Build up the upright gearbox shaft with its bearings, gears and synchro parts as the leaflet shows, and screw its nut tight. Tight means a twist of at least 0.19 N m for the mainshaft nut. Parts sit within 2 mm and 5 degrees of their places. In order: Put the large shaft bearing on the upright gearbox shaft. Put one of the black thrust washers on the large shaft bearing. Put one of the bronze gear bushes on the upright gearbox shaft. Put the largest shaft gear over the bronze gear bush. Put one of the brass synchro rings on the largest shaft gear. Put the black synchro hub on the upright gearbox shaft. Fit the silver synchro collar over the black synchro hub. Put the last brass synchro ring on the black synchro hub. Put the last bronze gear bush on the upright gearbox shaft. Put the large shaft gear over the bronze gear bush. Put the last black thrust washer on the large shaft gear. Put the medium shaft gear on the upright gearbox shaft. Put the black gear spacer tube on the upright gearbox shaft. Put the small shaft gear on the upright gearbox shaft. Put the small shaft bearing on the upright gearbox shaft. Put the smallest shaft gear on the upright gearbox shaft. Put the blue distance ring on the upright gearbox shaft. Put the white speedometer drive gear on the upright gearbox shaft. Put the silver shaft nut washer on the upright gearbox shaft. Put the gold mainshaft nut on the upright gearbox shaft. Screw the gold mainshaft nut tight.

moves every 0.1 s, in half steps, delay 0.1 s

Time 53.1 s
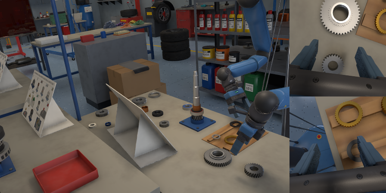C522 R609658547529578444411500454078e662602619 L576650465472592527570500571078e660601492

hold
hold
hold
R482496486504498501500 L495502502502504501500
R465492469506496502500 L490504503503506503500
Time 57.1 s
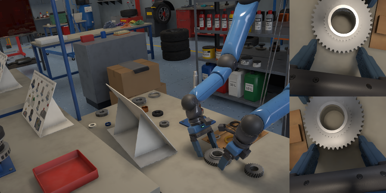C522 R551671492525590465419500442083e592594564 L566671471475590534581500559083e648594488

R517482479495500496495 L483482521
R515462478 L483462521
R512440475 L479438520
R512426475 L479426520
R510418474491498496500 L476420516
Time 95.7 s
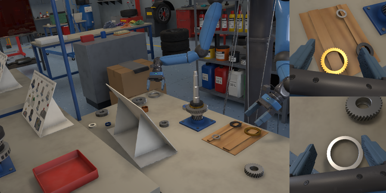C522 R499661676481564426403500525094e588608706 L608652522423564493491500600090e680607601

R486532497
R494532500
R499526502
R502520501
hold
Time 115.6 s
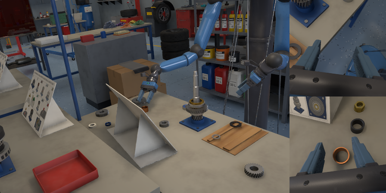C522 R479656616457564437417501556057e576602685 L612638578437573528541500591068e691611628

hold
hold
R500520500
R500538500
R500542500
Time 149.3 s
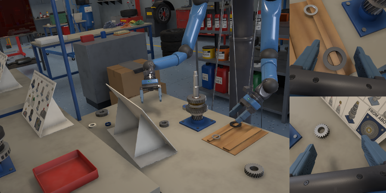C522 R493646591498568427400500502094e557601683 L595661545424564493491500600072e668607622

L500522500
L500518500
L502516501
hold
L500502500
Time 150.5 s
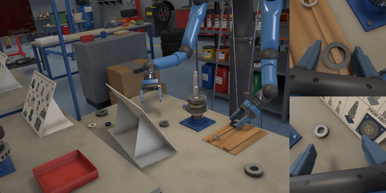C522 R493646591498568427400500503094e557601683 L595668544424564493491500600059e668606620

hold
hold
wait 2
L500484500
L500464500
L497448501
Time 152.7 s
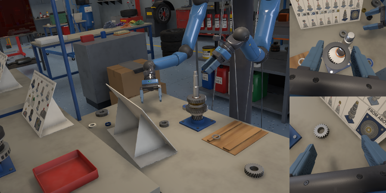C522 R493646591498568427400500503094e557601683 L561596559424565493491500600057e652601615

L442488522
L458502518
R502498501 L481504510
L497500503
hold
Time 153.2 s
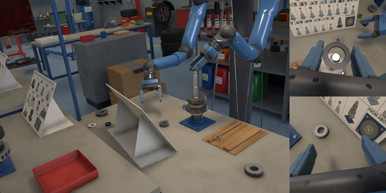C522 R493646591498568427400500503094e557601683 L549594564424564493491500600057e644598615

hold
L502506501
L502514501
L502522501
L502530501
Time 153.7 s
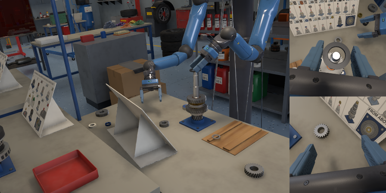C522 R493646591498568427400500503094e557601683 L549597564424564493491500600057e645598615

L500548500
L500566500
L500580500
L502586501
L502580501
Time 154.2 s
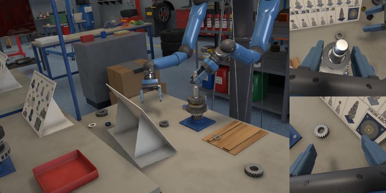C522 R493646591498568427400500503094e557601683 L549614564424564494492500600057e649601619

L502570501500498500500
L502550501
L502532501
L500516500
hold
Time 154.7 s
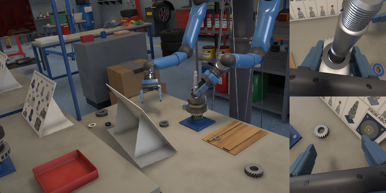C522 R493646591498568427400500503094e557601683 L550629564424564493491500600057e652603622

hold
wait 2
L500502500
L501506503
L501510503
L500510500
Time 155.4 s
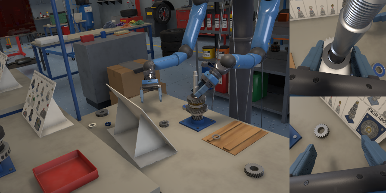C522 R493646591498568427400500503094e557601683 L550630564424564493491500600057e652604622

hold
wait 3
L500498500500500500516
hold
hold
hold
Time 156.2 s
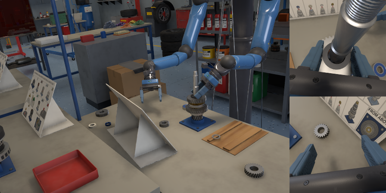C522 R493646591498568427400500503094e557601683 L549631564424564493491500600057e652604622

hold
hold
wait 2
L514492503
L528484505
L542476504
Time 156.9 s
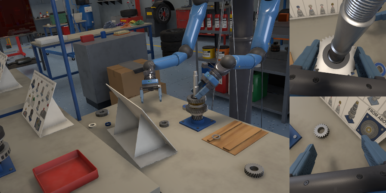C522 R493646591498568427400500503094e557601683 L551630564424564493491500600073e653604623

L552474504500500500512
L569476495500498500500
L582484483500494500500
L588492473500490500500
L593500466500488500500
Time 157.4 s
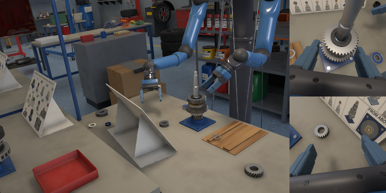C522 R493646591498568427400500503094e557601683 L567624563424564491488500599076e662607627

L593506462500486500500
L592510457500482500500
L591514455500478500500
L590516452500476500500
L587520449500474500500
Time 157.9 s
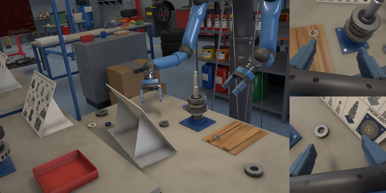C522 R493646591498568427400500503094e557601683 L593626551426564479473500596085e671609632

L588520447500472500500
L590520447501470498500
L589520449501470498500
L584518452500474500500
L576514455500476500500
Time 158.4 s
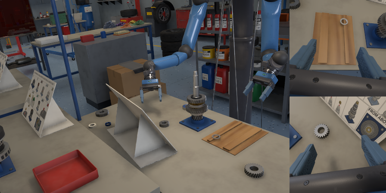C522 R493646591498568427400500503094e557601683 L617631537434564461449500586085e675610635

L561510466500480500500
L541508478498486499500
L520504488
L505500498501498498500
hold
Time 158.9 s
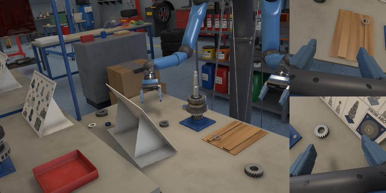C522 R493646591498568427400500503094e557601683 L632634528440564451436500577085e677610635

hold
L500500500
B502500498
B507499494
B512497490
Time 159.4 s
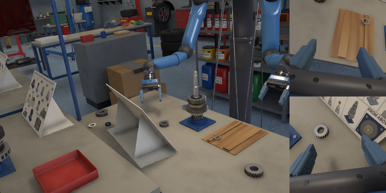C522 R492646591497568427400500504094e557601683 L631634528441564452437500577085e676610635

B516496487
B521496483
B525495480
B528494477
B530493475
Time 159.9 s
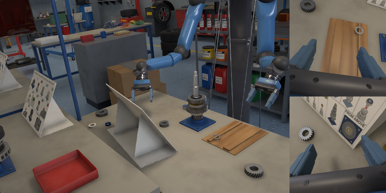C522 R477646594493568427401500510094e549601681 L611634522438564455442500581085e665610626

B532493473
B534492472
B535492471
B535492470
B535492471
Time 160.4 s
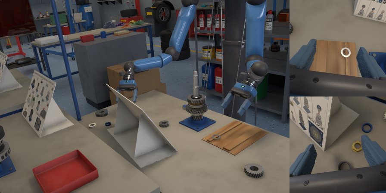C522 R453646600485568428402500521094e534601679 L578634514433564462451500587085e644610612

B534492472
B532493473
B530493475
B527494478
B523495481
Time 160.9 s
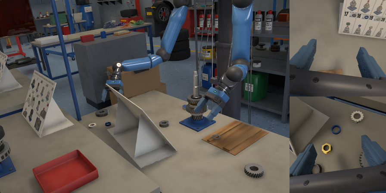C522 R430646608477568430405500531094e519601679 L546634510430565470460500592085e621610601

B519496484
B515497487
B511498491
B506499495
hold
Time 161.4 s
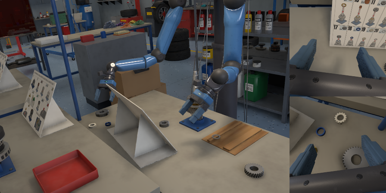C522 R419646613474568432407500536094e511601680 L530634509429565473465500594085e608610595

hold
hold
hold
hold
hold
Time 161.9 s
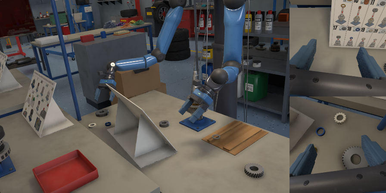C522 R420646614474568432407500536094e510601680 L530634509428564473465500594085e607610595

R490504509497508501500
R482508519497516501500
R474514526497522503500
R468522526495524502500
R472534521495522502500
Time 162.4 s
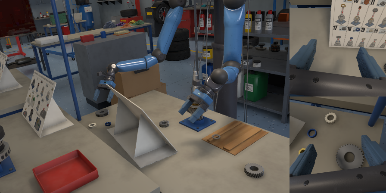C522 R415649618464566434412500548094e511602681 L530634509428564473465500594085e607610595

R480538513497518501500
R488540508499512502500
R495534502
R499520502
hold
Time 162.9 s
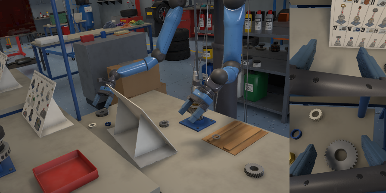C522 R411659621456564437418500557094e511601681 L530634509428564473465500594085e607610595

R500500500
hold
R500502500
R500518500
R499534497
R499536497
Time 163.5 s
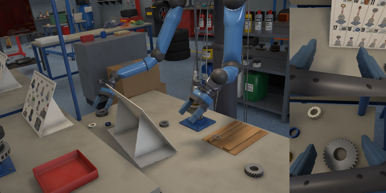C522 R411662621456564437418500557094e510601681 L530634509428564473465500594085e607610595

R500532500
R502526501
R502518501
R500508500
R499502502
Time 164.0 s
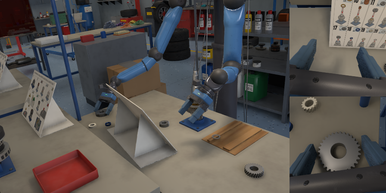C522 R411669620456564437418500557094e506599679 L530634509428564473465500594085e607610595

hold
hold
R500500500500500500477
hold
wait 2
R500498500
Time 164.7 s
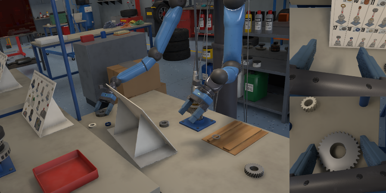C522 R411669621456564437418500557084e506598679 L530634509428564473465500594085e607610595

hold
hold
hold
R500482500 L510502491500496500500
R501464498 L522506478500494500500
R501450498 L532508469500492500500
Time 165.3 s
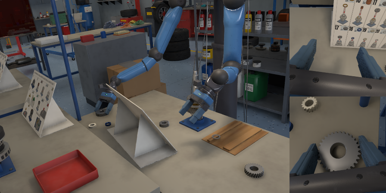C522 R411668621456565437418500557084e507599680 L531635508429565472463500593085e608610595

R512446498 L539510462500488500500
R527438491500498500500 L545514458500486500500
R543430483500496500500 L549514453500486500500
R556424477497494501500 L552514452500484500500
R566420475497492501500 L550514451500484500500
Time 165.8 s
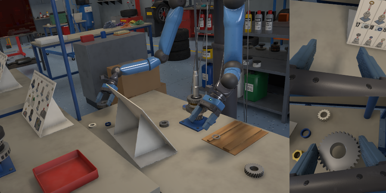C522 R418652618458565437417500556084e516604681 L542638496433565464453500588085e608610592

R574420471497492501500 L550514451500484500500
R576424470497490501500 L552514452498484499500
R580430467500484500500 L552514452498484499500
R583434464500480500500 L550516451500484500500
R588440462498476499500 L550516451500484500500
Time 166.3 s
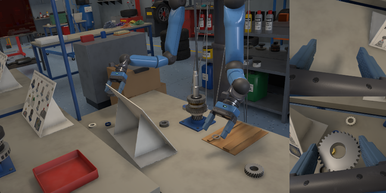C522 R438632609465565433411500546084e529608683 L556643482439564454440500580085e609609588

R591444461497474501500 L550514451500484500500
R595446460497472501500 L552514452500484500500
R598450459498468499500 L552514452500484500500
R598454459498466499500 L551514453498484499500
R598458459500466500500 L549514453499484497500
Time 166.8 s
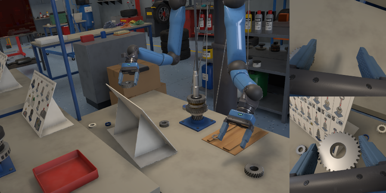C522 R464618598483565426402500522084e535609684 L570647468446564446429499570085e610607580

R600458460500466500500 L549514453501486498500
R600458460498466499500 L546512454500486500500
R601458458498466499500 L543512461500486500500
R600460460498466499500 L536510469500490500500
R599460462498466499500 L527506476500492500500
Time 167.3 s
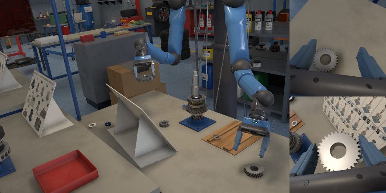C522 R491608587507565424400500491084e536609681 L582651455454565439420500560085e611604571

R600460460498468499500 L517502483498494499500
R600460460498470499500
R601460463498470499500 L503500499
R601460463498470499500
R599464462498472499500
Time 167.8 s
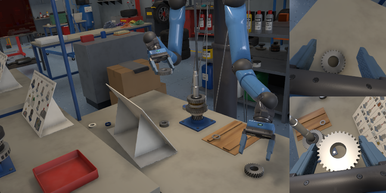C522 R518598576529565430407500463084e536607673 L585652452456564437418500558085e612603568

R599470462498476499500
R602474461498478499500
R598484464498482499500
R589492466498486499500
R569496474498492499500
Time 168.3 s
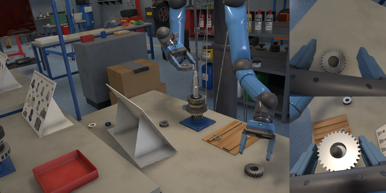C522 R545593565542565436416500445084e539605662 L585652452456564437418500558085e612603568

R548500482498496499500
R525500491
hold
hold
hold
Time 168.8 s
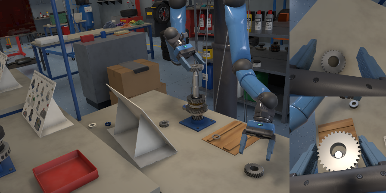C522 R553593561544564437418500443084e542604660 L585652452456564437418500558085e612603568

hold
hold
L501498503
L501496503
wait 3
R502502505
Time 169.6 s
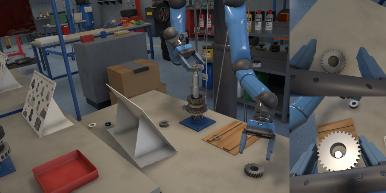C522 R553593561544564437418500443084e542604660 L585652452456564437418500558085e612603568

R503506508
R501510507
R500516504
R499530502
R501544503
